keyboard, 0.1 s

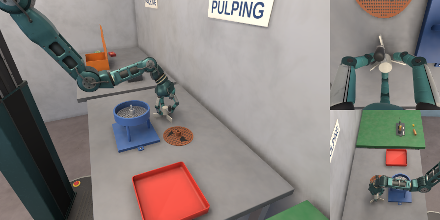R -9 503 827, 0 100 0, -98 0 19, 45, tips 0 -31 152, 27 15 152, -27 16 152. Camera 548, -1 52 85, 100 2 0

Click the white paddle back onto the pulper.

> x15 thumb 0 6 0 index -5 -3 0 middle 5 -3 0
